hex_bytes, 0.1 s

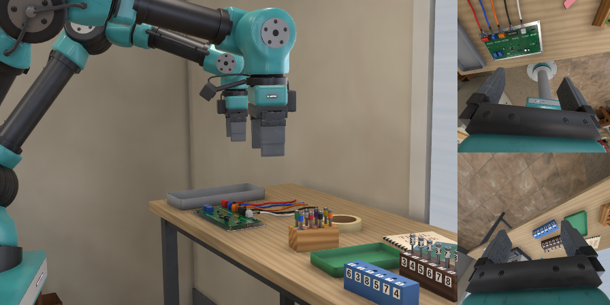R 64 147 1065, 0 100 0, -11 0 99, 89. L 15 197 1648, 0 100 0, 11 0 -99, 94. Camera 450, 0 15 99, 100 2 0

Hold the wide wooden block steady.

7E584081980080085533C80781B80D801829801000
